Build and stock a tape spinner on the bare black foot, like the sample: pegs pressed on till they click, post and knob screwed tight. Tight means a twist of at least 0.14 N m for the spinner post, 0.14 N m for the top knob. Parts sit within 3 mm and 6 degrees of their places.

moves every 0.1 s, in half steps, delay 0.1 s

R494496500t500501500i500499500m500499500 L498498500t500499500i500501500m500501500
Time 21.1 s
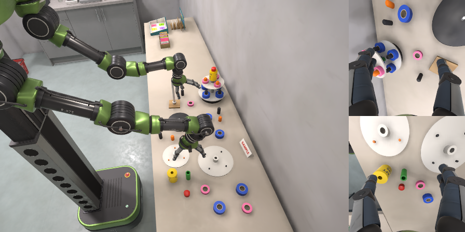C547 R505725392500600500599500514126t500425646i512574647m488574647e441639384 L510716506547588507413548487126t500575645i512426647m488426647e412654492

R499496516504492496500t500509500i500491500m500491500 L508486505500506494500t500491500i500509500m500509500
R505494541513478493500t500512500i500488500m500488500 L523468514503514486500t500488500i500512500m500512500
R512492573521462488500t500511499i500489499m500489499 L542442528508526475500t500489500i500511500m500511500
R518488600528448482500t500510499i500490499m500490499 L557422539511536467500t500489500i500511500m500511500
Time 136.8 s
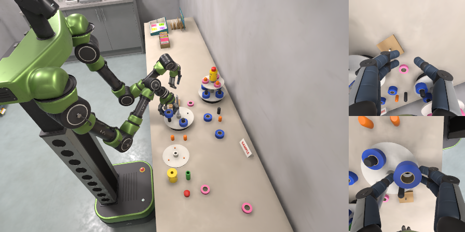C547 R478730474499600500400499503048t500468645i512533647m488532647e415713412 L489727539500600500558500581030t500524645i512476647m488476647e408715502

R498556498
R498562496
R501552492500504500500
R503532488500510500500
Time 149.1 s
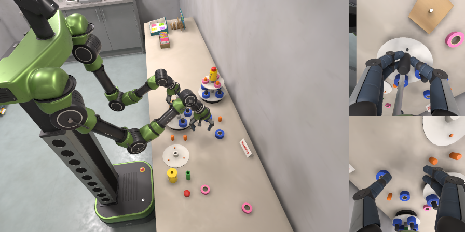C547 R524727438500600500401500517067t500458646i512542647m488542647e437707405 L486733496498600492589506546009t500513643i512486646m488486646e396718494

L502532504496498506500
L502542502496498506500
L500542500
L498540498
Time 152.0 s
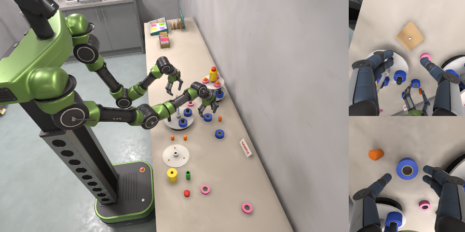C547 R540745484500600500405500469067t500458646i512542647m488542647e453686427 L488723521498600494574505567061t500540645i512462646m488462646e406716499

L503510580510472499500
L501528548508480499500
L498532524506488498500
L498524506
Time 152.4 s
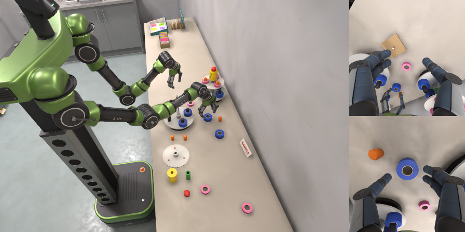C547 R540746484500600500405500468067t500458646i512542647m488542647e453686427 L489723538500600499560501580066t500542645i512459646m488459646e409715503

hold
hold
L498498496500500500500
hold
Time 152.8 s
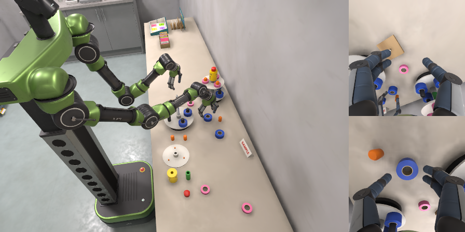C547 R540746484500600500405500468067t500458646i512542647m488542647e453686427 L489727539500600500558500581066t500542645i512459646m488459646e408715502

hold
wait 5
R498520498 L498498496
R496540498502502500500t500504500i500496500m500496500
R496548498t500511500i500489500m500489500
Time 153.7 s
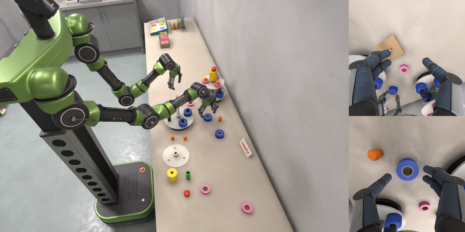C547 R540748484500600500405500468067t500458646i512542647m488542647e453686427 L489726538500600500558500581066t500542645i512459646m488459646e408715502

R496538498t500503499i500497500m500497500
R498522498t500502500i500498500m500498500
Rt500502500i500499500m500499500
Rt500507499i500495499m500495499
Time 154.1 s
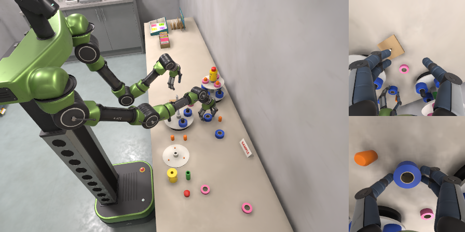C547 R540754484500600500405500469055t500464646i512536647m488536647e454685427 L489726538500600500558500581066t500542645i512459646m488459646e408715502

Rt500503500i500497500m500496500
Rt500502500m500498500
Rt500506498i500495499m500496499
Rt500511497i500492498m500493498
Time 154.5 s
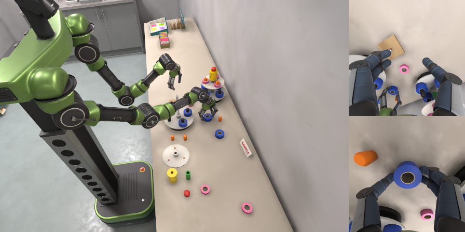C547 R540754484500600500405500469050t500466646i512534647m488534647e454685428 L489726538500600500558500581066t500542645i512459646m488459646e408715502

Rt500511497i500491498m500492498
Rt500511498i500491499m500491499
R498492498
R496470496
R490444493500502500500t500510498
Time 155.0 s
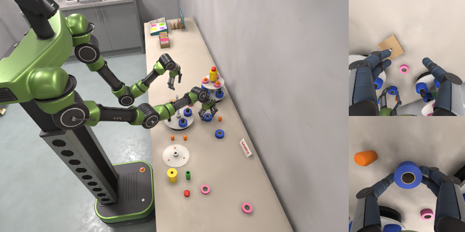C547 R540754484500600500405500469048t500469645i512534647m488533647e454685427 L489726538500600500558500581066t500542645i512459646m488459646e408715502

R469424482500506500500
R444414468500510500500
R419418452500514500500
R406424444500516500500
